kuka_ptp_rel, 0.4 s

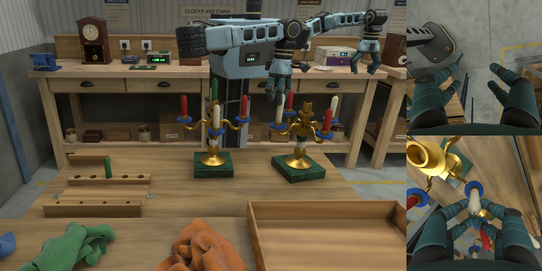R joints 96 39 -85 123 -86 100 -36, 375 -110 286, 7 -10 -99, 48 -87 12, 14, tips 18 -15 131, 19 16 131, -19 5 127, -19 -7 127. L joints 75 121 -63 126 -76 96 63, 262 472 311, 0 0 -100, 57 82 0, 52, tips 19 34 131, 19 -34 131, -19 -34 131, -19 34 131. Torso joints 720. Base. Camera 1092 -750 574, -81 41 -42, 45 89 1

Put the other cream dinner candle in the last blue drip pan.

R: PTP_REL {A1 -1.24, A2 2.41, A3 0.73, A4 -0.09, A5 0.67, A6 -1.79, A7 -2.33}
R: GRIP(0.0)
R: SET_index({index_x 0.0, index_y 1.0, index_z 0.5})
L: PTP_REL {A1 -0.01, A2 0.01, A3 -0.09, A4 -0.13, A5 -0.03, A6 -0.06, A7 -0.14}
L: GRIP(52.1)
